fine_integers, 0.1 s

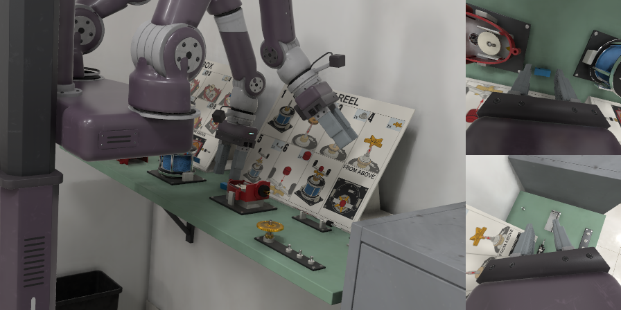R 428 -289 216, 36 -61 -71, -87 -50 -1, 38. L 421 83 46, -21 -2 -98, -9 100 0, 47. Base. Camera -615 -1272 511, 59 77 -24, 80 -59 8
42779,-28921,21593,22497,-13118,9349,3791,42126,8319,4598,1294,-29262,117,4662,0,0,0

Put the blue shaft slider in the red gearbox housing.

42791,-28928,21582,22495,-13118,9346,3791,42430,8368,3010,1292,-29286,122,4662,-7,3,0
